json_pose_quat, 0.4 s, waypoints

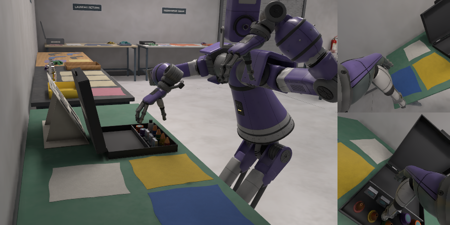R 450 -81 128, 0 0 -100, 100 0 0, 96, tips 15 -12 123, 21 105 124, 4 106 125, -13 107 122. L 351 365 383, 0 0 -100, -100 0 0, 96, tips 15 12 123, 21 -106 124, 4 -106 125, -13 -107 122. Base. Camera 999 1214 556, -42 -87 -27, -90 43 3
{"right": {"position": [0.450, -0.081, 0.128], "rotation": [0.001, -0.706, -0.709, -0.002], "gripper": 0.096, "thumb": [0.015, -0.012, 0.123], "index": [0.021, 0.105, 0.124], "middle": [0.004, 0.106, 0.125], "ring": [-0.013, 0.107, 0.122]}, "left": {"position": [0.351, 0.365, 0.383], "rotation": [0.000, 0.707, -0.707, -0.001], "gripper": 0.096, "thumb": [0.015, 0.012, 0.123], "index": [0.021, -0.106, 0.124], "middle": [0.004, -0.106, 0.125], "ring": [-0.013, -0.107, 0.122]}, "base": [0.000, 0.000, 0.000]}

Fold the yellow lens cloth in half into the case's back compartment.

{"right": {"position": [0.449, -0.082, 0.127], "index": [0.021, 0.106, 0.124], "middle": [0.004, 0.107, 0.125]}, "left": {"position": [0.351, 0.364, 0.383]}, "base": [0.016, 0.037, -0.063]}
